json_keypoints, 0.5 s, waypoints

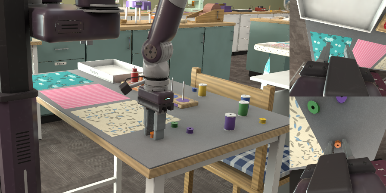R 128 -358 13, 0 0 -100, -2 -100 0, 31. L 311 362 160, 0 0 -100, -1 -100 0, 46. Base. Camera -456 -1074 378, 58 76 -28, 80 -60 3
{"right": {"points": [128.2, -357.4, 133.0, 128.2, -332.1, 13.0, 127.3, -382.9, 13.0]}, "left": {"points": [311.3, 361.9, 280.1, 311.1, 328.8, 160.1, 311.7, 395.1, 160.1]}, "base": [0.0, 0.0, 0.000]}

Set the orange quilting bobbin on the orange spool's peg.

{"right": {"points": [128.6, -357.6, 132.9, 128.5, -335.3, 12.9, 127.7, -380.2, 12.9]}, "left": {"points": [311.9, 362.7, 279.7, 311.7, 329.7, 159.6, 311.7, 396.0, 159.7]}, "base": [1.0, 0.3, 0.000]}
